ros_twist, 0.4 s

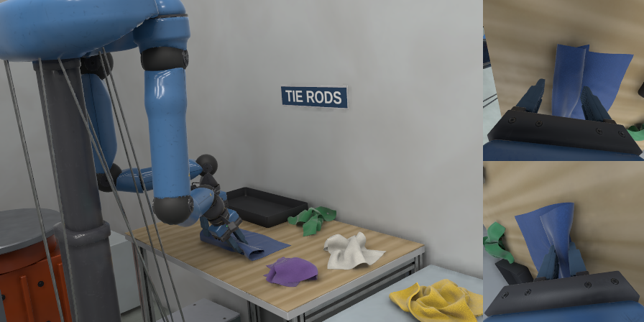R 364 -59 888, 50 -1 -86, -86 2 -50, 22. L 361 65 920, 6 0 -100, 100 -1 6, 70. Base. Camera -632 -1452 1544, 58 78 -22, 79 -61 -9

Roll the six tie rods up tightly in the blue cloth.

right_twist: {linear: {x: 0.000, y: 0.000, z: 0.000}, angular: {x: 0.00, y: 0.00, z: 0.00}}
right_gripper: {position: 0.018}
left_twist: {linear: {x: -0.021, y: 0.001, z: 0.010}, angular: {x: 0.01, y: -0.64, z: 0.00}}
left_gripper: {position: 0.056}
cmd_vel: {linear: {x: 0.000, y: 0.000}, angular: {z: 0.000}}
